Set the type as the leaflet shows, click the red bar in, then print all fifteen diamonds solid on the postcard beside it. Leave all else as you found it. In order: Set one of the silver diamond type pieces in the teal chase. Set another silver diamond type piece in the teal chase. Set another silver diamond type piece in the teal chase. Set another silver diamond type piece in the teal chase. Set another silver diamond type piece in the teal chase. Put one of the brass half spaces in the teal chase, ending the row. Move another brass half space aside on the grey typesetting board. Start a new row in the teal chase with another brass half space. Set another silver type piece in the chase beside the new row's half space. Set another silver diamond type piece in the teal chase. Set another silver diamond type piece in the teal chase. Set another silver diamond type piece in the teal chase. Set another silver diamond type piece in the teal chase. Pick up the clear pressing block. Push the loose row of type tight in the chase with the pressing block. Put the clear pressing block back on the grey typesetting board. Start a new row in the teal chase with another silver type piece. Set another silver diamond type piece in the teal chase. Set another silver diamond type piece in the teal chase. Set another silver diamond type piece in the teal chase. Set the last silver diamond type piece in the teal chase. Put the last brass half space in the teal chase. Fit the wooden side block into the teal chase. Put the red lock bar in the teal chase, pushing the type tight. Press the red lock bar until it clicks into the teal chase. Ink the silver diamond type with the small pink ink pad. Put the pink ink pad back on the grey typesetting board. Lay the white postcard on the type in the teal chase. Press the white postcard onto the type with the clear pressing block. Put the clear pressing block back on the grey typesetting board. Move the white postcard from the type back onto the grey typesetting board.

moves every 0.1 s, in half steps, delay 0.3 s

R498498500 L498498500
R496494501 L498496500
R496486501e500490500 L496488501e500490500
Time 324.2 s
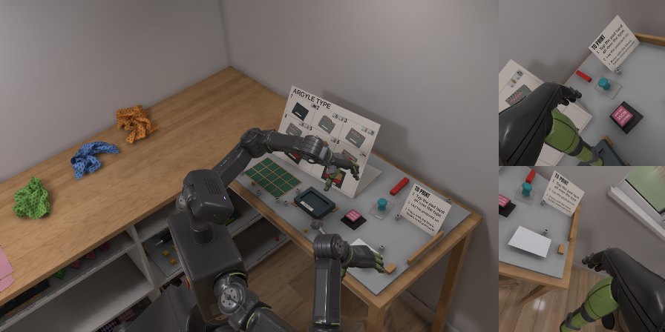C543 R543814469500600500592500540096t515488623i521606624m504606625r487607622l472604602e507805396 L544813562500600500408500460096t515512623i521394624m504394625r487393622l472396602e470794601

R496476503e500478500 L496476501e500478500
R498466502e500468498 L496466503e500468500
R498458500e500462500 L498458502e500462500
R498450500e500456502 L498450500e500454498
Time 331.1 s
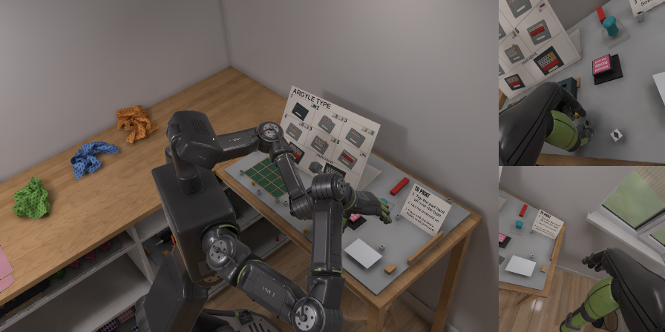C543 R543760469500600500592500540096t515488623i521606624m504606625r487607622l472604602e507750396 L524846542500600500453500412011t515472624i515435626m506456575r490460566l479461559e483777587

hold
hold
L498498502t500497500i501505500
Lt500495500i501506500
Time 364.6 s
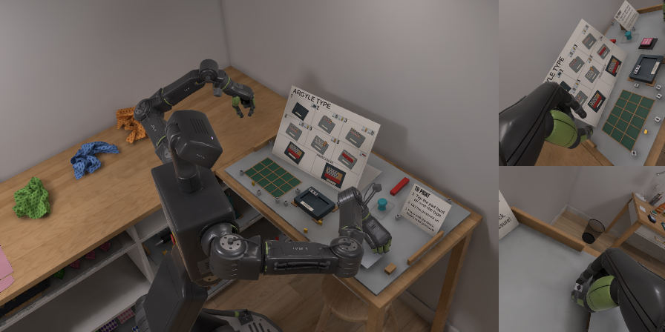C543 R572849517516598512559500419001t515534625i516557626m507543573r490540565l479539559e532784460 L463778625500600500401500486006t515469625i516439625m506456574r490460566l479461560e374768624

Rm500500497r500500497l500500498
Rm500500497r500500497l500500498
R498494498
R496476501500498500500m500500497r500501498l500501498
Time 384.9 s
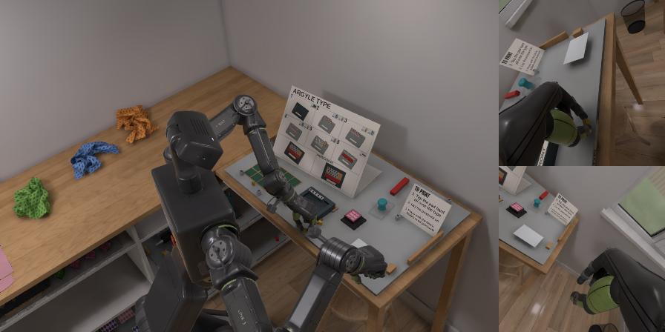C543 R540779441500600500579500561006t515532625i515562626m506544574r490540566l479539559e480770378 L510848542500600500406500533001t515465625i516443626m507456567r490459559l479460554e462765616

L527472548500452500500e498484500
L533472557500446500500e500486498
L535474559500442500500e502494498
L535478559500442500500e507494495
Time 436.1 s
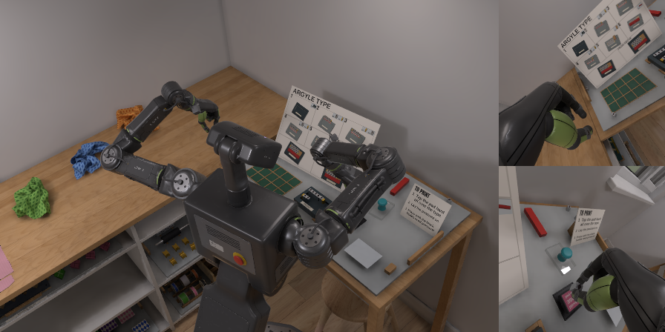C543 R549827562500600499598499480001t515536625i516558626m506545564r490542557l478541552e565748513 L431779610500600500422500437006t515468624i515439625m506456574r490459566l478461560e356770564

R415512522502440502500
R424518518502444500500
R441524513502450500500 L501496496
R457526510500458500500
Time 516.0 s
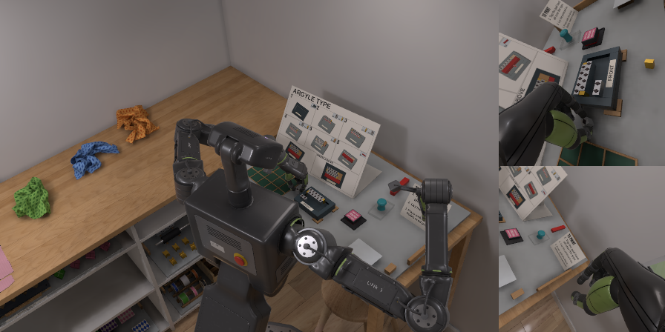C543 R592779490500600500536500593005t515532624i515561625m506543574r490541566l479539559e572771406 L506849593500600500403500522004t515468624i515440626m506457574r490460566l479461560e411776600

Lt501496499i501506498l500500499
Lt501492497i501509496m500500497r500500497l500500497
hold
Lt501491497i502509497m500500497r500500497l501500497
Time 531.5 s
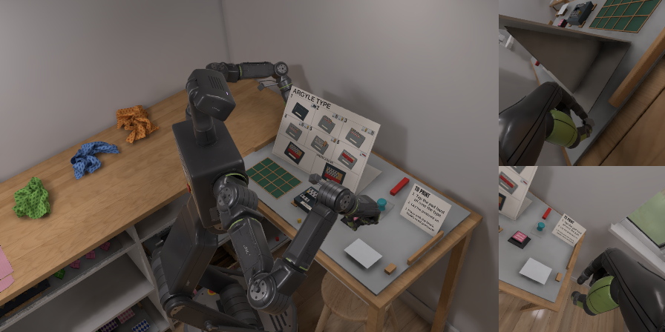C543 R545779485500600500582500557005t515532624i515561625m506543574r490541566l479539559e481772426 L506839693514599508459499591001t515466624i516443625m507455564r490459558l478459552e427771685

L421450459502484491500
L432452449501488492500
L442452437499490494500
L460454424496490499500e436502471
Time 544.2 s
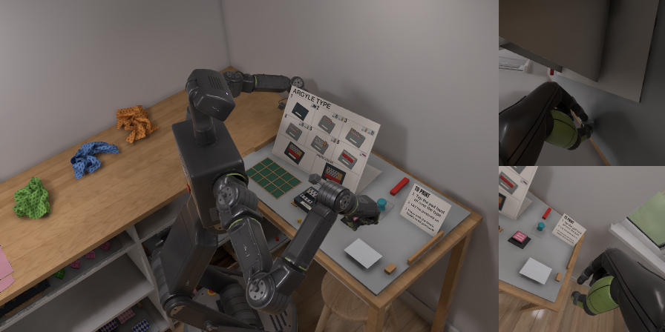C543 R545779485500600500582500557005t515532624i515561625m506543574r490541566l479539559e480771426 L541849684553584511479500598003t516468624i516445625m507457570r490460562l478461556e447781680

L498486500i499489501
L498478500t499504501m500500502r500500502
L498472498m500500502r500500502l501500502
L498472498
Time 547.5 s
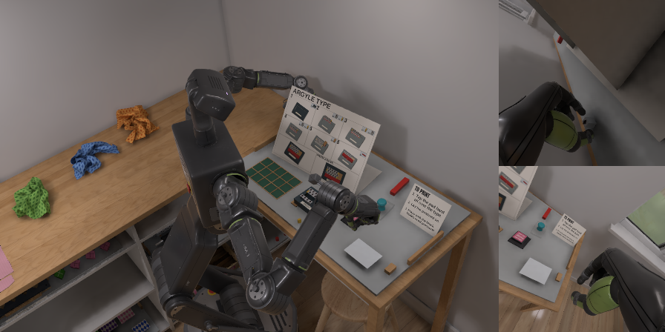C543 R545779485500600500582500557005t515532624i515561625m506543574r490541566l479539559e480771426 L542849684529594516442503582015t515475625i515433626m507457574r491460566l479461559e450776680

Lt500494500i500506500
hold
Lt500494500i500506500
Lt500494500i500506500
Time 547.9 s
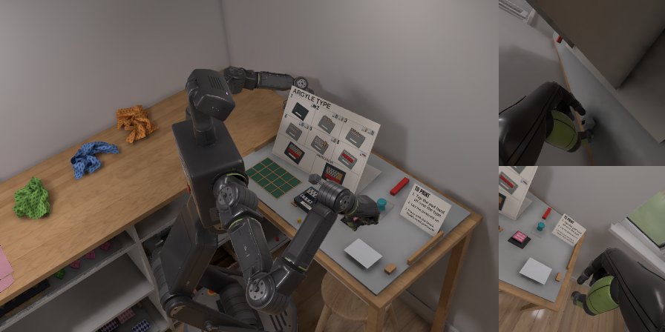C543 R545779485500600500582500557005t515532624i515561625m506543574r490541566l479539559e480771426 L542849684529594516442504582013t515474625i515434626m507457574r491460566l479461559e450777680

Lt500495500i500506500
Li501507500
Lt501495498i501505498m500500499
Lt501491497i501508497m500500497r500500497l500500498
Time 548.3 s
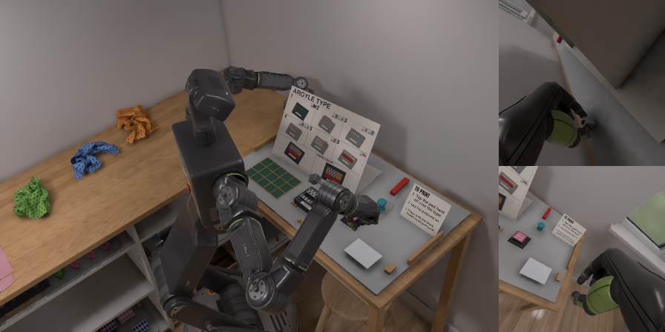C543 R545779485500600500582500557005t515532624i515561625m506543574r490541566l479539559e480771426 L542849684529594516442504582003t515467625i515441626m507457574r491460566l479461559e450777680

hold
Lt501490497i501509497m500500497l500500497
Lm500500497r500500497
Lm500500497l501499498
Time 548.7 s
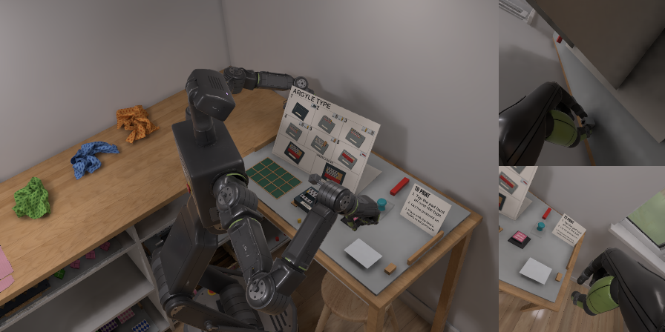C543 R545779485500600500582500557005t515532624i515561625m506543574r490541566l479539559e480771426 L542849684529594516442503582002t515466625i516442626m507456572r491460564l479461558e450777680

Lm500500497r500500497l501499498
hold
Lm500500497r499499498l500500498
L496486501
L494464501
L479446508496504499500m500499498r500499498l500499499
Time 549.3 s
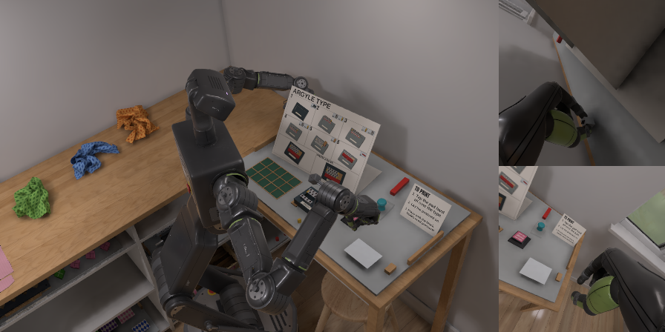C543 R545779485500600500582500557005t515532624i515561625m506543574r490541566l479539559e480771426 L542849684529594516442503582002t515466624i516442626m507456568r491460560l479460554e450777680

L451442521491512498500
L426452528487514498500
L412462528487514498500
L404474520489512498500e427488513
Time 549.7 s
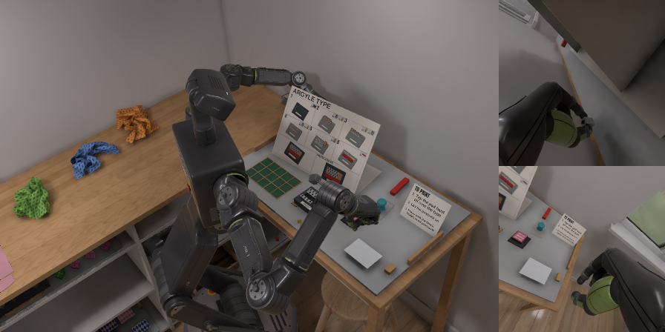C543 R545779484500600500582500557005t515532624i515561625m506543574r490541566l479539559e480771426 L537840686530595512446506584002t515466624i516442626m507455565r490459558l478459553e444773682

L401482512491506498500e419486511
L401488502493502497500
L399492494497498496500
L401492483501494496500
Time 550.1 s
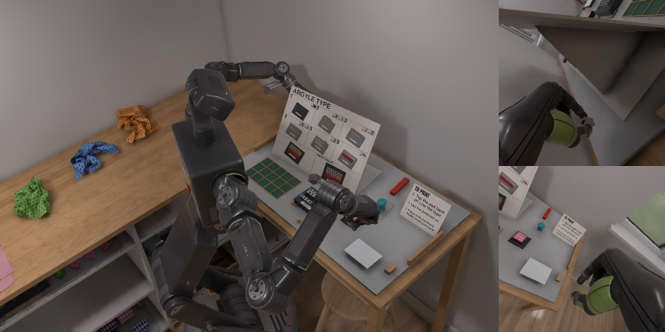C543 R544779485500600500582500557005t515532624i515561625m506543574r490541566l479539559e480771426 L518834690532595503452514587002t515466624i516442626m507455564r490459558l479459552e427771685

L404490475503494495500
L408488462504492497500
L414484451506490499500
L426478438508490501500
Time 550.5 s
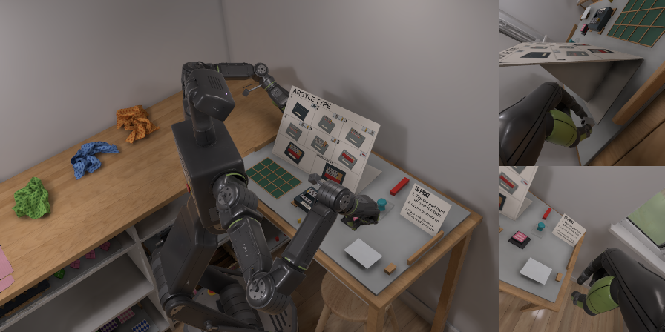C543 R544779485500600500582500557005t515532624i515561625m506543574r490541566l479539559e480771426 L497832688535593505450515585002t515466624i516442626m507455564r490459558l479459552e404769683

L442474425511492502500e415488459
L464476413509494502500
L487480405507494505500
L509488405504496509500
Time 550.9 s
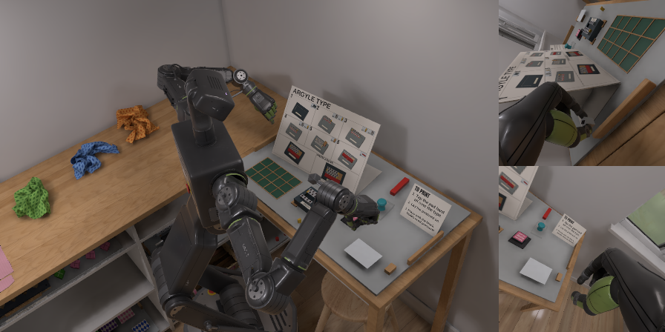C543 R544779485500600500582500557005t515532624i515561625m506543574r490541566l479539559e480771426 L481828675535593513444509582002t515466624i516442626m507455564r490459558l479459552e383765675

L530496409500498510500
L545504414498500509500
L552510419497502507500
L555514421497502505500
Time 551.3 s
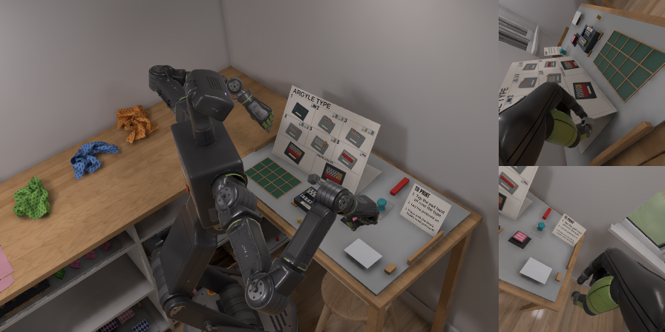C543 R544779484500600500582500557005t515532624i515561625m506543574r490541566l479539559e480771426 L480825658531594518441504581002t515466624i516442626m507455564r490459558l479459552e381763673

L557516423499502504500
L557518423498504502500
L557520424
L556522427500504500500e611530508
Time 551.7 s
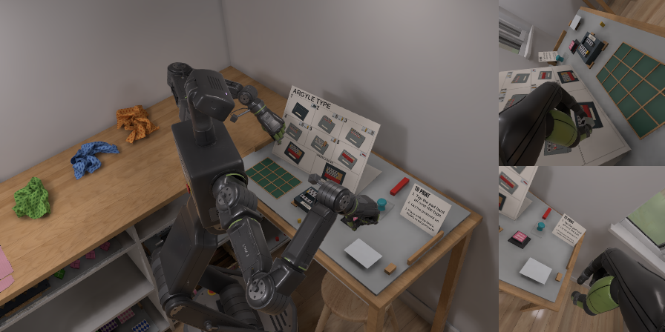C543 R544779485500600500582500557005t515532624i515561625m506543574r490541566l479539559e480771426 L493829638526595516442502582002t515466624i516442626m507455564r490459558l479459552e403768683

L555524425502504500500e614534500
L556524427502504498500e608536490
L553528425502506498500e604542481
L550528430502506498500
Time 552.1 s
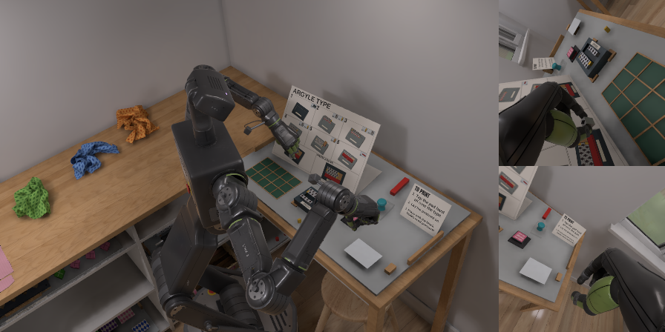C543 R544779485500600500582500557005t515532624i515561625m506543574r490541566l479539559e480771426 L506834621526595515445502584002t515466624i516442626m507455564r490459558l479459552e427776685

L545528435502504498500
L537528446501504496500t502491498r500499500
L526528463
L513520479500502498500
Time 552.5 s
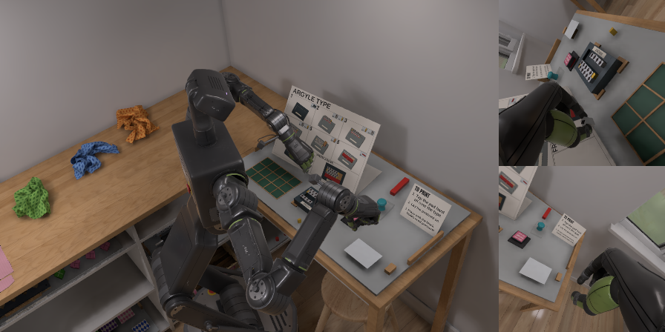C543 R545779484500600500583500557005t515532624i515561625m506543574r490541566l479539559e480771426 L518840606527595515448501586002t515466624i516442626m507455564r490459558l479459552e448785679

L502508491
hold
hold
hold
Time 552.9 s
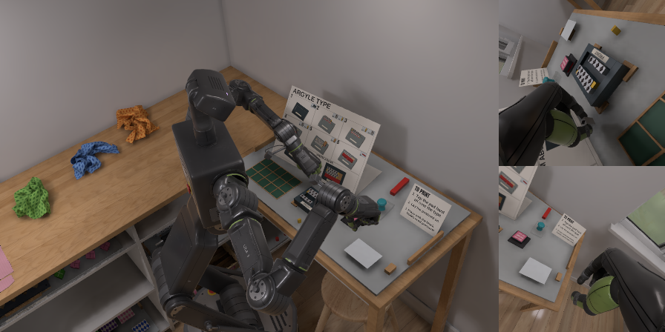C543 R545779484500600500582500557005t515532624i515561625m506543574r490541566l479539559e480771426 L522845600529595515450501586003t515466625i516442626m507455564r490458558l479459552e454789676

hold
L497508507
L498518509
L497518507
L496510503
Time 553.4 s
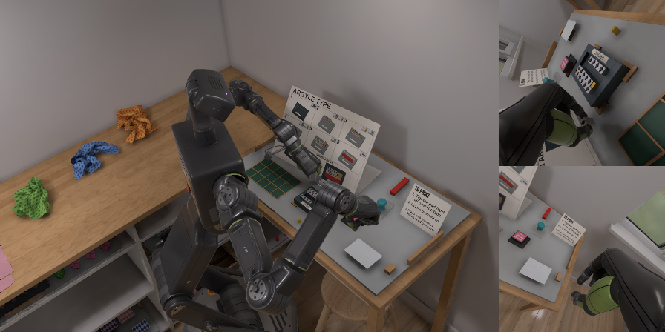C543 R545779484500600500583500557005t515532624i515561625m506543574r490541566l479539559e480771426 L522846600529595515450502586003t515466625i516442626m507455564r490458558l479459552e454790676

L498506500
Lt501493498i501507498
Lt500498499i500502499
Lt500501500i500499500
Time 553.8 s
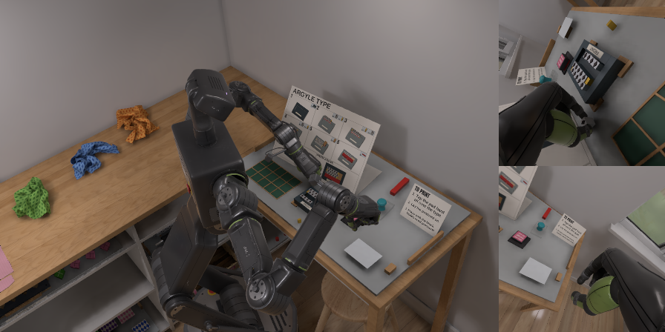C543 R545779484500600500582500557005t515532624i515561625m506543574r490541566l479539559e480771426 L522849601529595515450502586003t515466625i516442626m507455564r490458558l479459552e453791676

Lt500503500i499497500
Lt500505500i499495500
hold
Lt500501500m500500502r500500502l500500502
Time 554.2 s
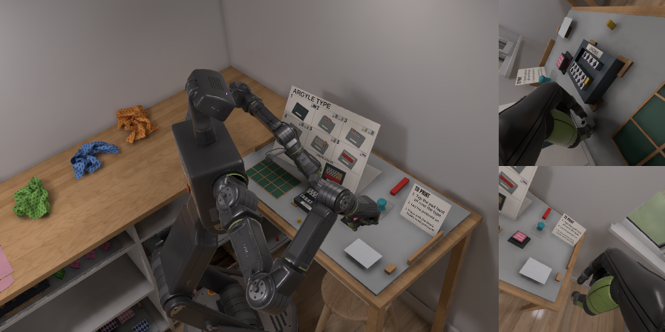C543 R545779484500600500582500557005t515532624i515561625m506543574r490541566l479539559e480771426 L522849601529595515450502586005t515469625i516441626m507455564r490458558l479459552e453791675

Li500499500m500501505r500500503l500501502
Lt500498500m499500504r500500504l501502503
Lm499501506r500500503l500502503
Lm500501505l500500502
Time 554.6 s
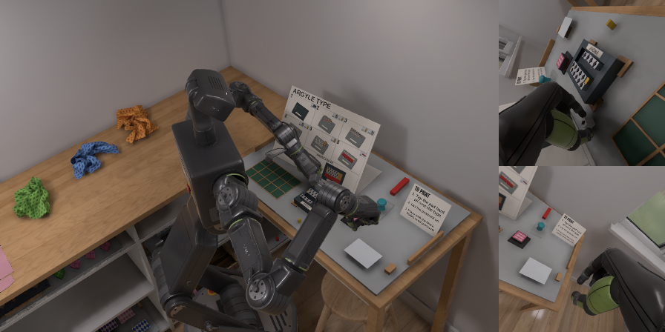C543 R545779484500600500582500557005t515532624i515561625m506543574r490541566l479539559e480771426 L522849601529595515450502586011t515472625i515436626m507455565r490458559l478459553e453791675

Lm500501504r500500502l500500502
Lm500500502
L496496503r500500502l500500502
L496480503500498500500
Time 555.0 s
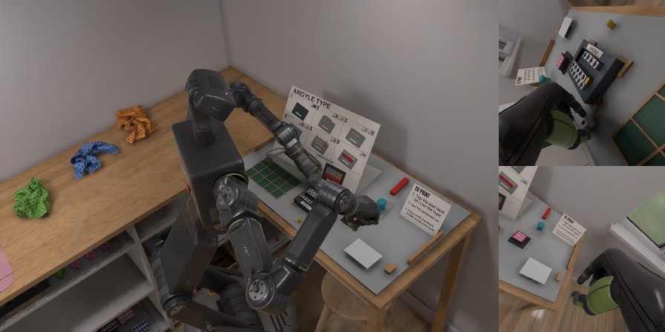C543 R545779484500600500582500557005t515532624i515561625m506543574r490541566l479539559e480771426 L522849601529595515450502586008t515470625i515436626m506457572r490458562l478460557e453791675

L498464500500492502500t500502500i500498500m500500501r500501501
L500468500495474507500l501500501
L500482500490456512500r500501501
L498490502488446514500
L498492502486440513500r500501501
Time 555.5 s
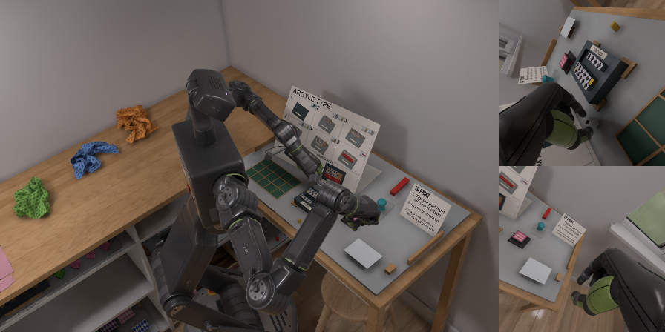C543 R545779484500600500582500557005t515532624i515561625m506543574r490541566l479539559e480771426 L522845601528595516447501585009t515470625i515436626m506457574r490458565l478460559e453790676

L500492502484438511500e514520485
L499492504484438511500
L499492504481440509500
L497494505481438506500
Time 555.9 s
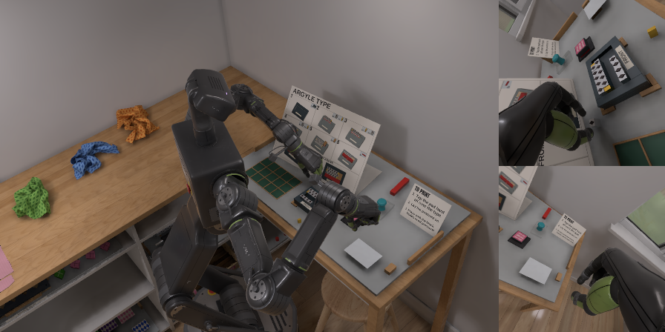C543 R545779484500600500582500557005t515532624i515561625m506543574r490541566l479539559e480771426 L522843601513598515420501560011t515472625i515435626m506457574r490459566l479460559e455794673

L495494505480438504500
L495494505480438502500
L497494505479440498500
L495496505481442495500e505526481
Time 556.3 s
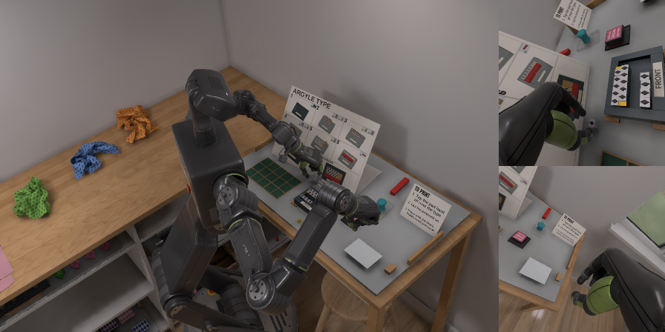C543 R545779484500600500582500557005t515532624i515561625m506543574r490541566l479539559e480771426 L521842601501600504402501517011t515472625i515435626m506457574r490460566l479460559e457799670

L494500503485448497500
L494502503487456496500
L496502503489466496500
L496502503493474495500
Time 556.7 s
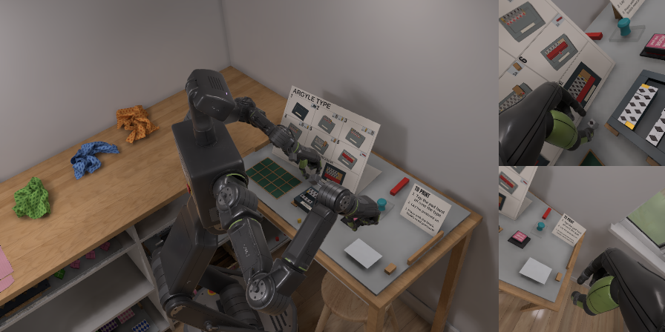C543 R545779484500600500582500557005t515532624i515561625m506543574r490541566l479539559e480771426 L521841602504599489404500473011t515472625i515435626m506457574r490460566l479460559e457805667

L496500501497486496500
hold
L498498500500500500500
L498498502
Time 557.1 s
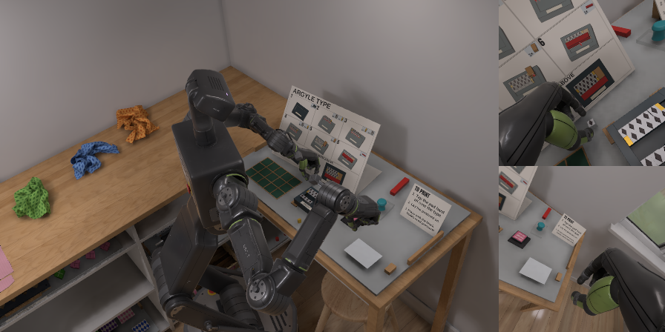C543 R545779484500600500582500557005t515532624i515561625m506543574r490541566l479539559e480771426 L520842602511598483416500446011t515472625i515435626m506457574r490460566l479460559e457810663

L500500502
L504506499500498500500
L508514499500494500500
L506520499500494500500
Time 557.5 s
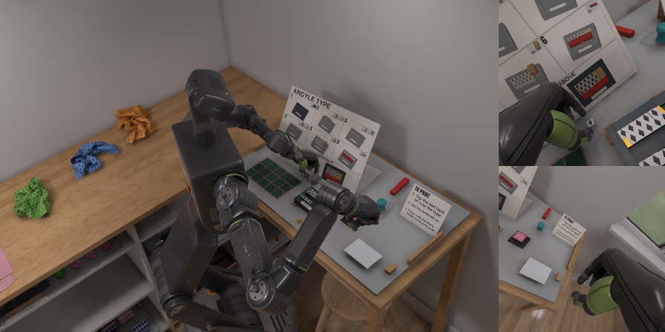C543 R545779484500600500582500557005t515532624i515561625m506543574r490541566l479539559e480771426 L521842602511598483416500446011t515472625i515435626m506457574r490460566l479460559e458810663

L500522500500496500500
L496520501
L496514501
L498508502
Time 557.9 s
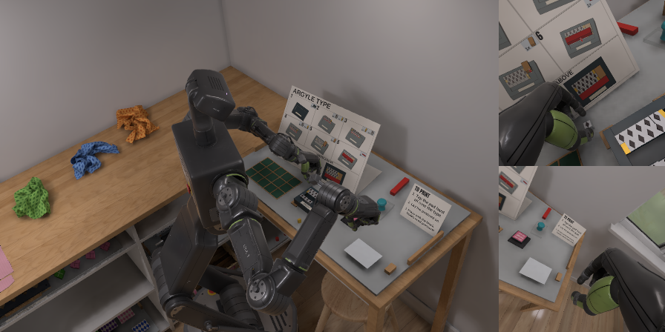C543 R545779484500600500582500557005t515532624i515561625m506543574r490541566l479539559e480771426 L522846601511598483418500443011t515472625i515435626m506457574r490460566l479460559e458813661

L498504500
L498502500
hold
hold
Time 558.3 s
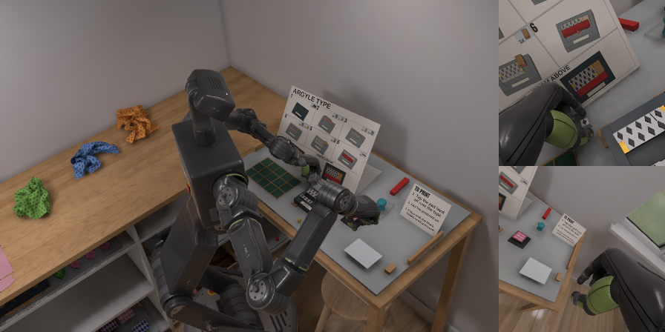C543 R545779484500600500582500557005t515532624i515561625m506543574r490541566l479539559e480771426 L522848601511598483418500443011t515472625i515435626m506457574r490460566l479460559e457813661

Lt500493500i500507500
hold
Lt500493500i500507500
Lt500494500i501507500
Lt500498499i500504499
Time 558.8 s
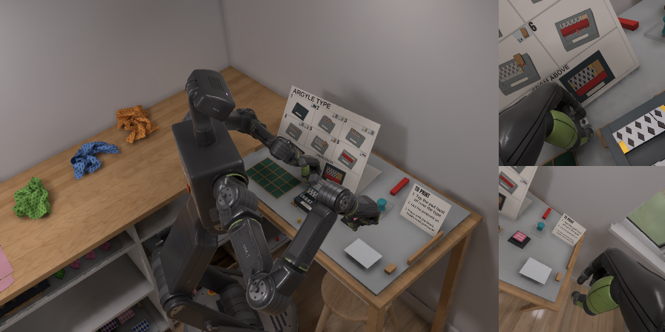C543 R545779484500600500582500557005t515532624i515561625m506543574r490541566l479539559e480771426 L522849601511598483418500443009t515471625i515436626m506457574r490460566l479460559e457814661

Lt501494497i501507497m500500498r500500499l500500499
Lt501492496i502509496m500500497r500500497l500500497
Lt501490497m500500497
Li501508498m500500497r500500497
